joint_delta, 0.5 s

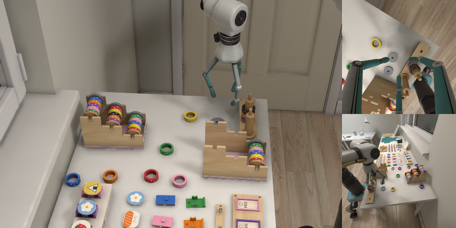R joints 68 87 -76 121 -97 81 50, 359 -362 111, 0 1 -100, -96 28 1, 66, tips 0 -40 200, 34 19 199, -34 20 200. Torso joints 324. Base. Camera 712 891 1115, -10 -76 -64, -99 15 -2

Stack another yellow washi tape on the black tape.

R535380429282488457404500t500501500i500500500m500500500
